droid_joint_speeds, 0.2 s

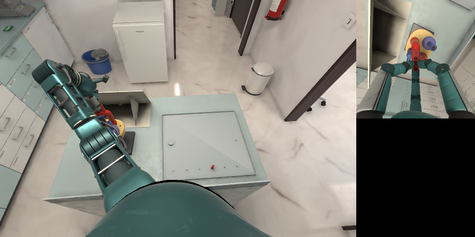R joints -37 55 63 -30 -90 -139, 588 306 1168, 0 -3 -100, -98 21 -1, 7, tips 0 -12 152, 11 6 151, -9 5 152. Torso joints 837. Base. Head -5 54. Camera 103 -6 1721, 58 -5 -81, -9 -100 0

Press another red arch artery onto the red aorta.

[0.00, -0.02, -0.04, 0.00, 0.05, 0.03, 1.00, 0.000, 0.000, 0.000, 0.000, 0.000, 0.000, 0.000, 0.000, 0.000, 0.000, 0.000, 0.000, 0.00, 0.00, 0.00]
